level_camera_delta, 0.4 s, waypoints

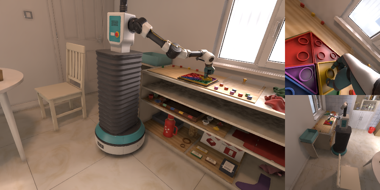R 629 359 1354, 1 100 2, 65 -2 76, 20, tips 16 22 125, 15 70 126, 6 45 64, -10 42 57, -22 41 52. Base. Camera 1215, 3 40 92, 100 -7 0

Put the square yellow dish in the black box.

R499513500500500500485t499509498i501492499m500500500r500500500l501499501 B500500500
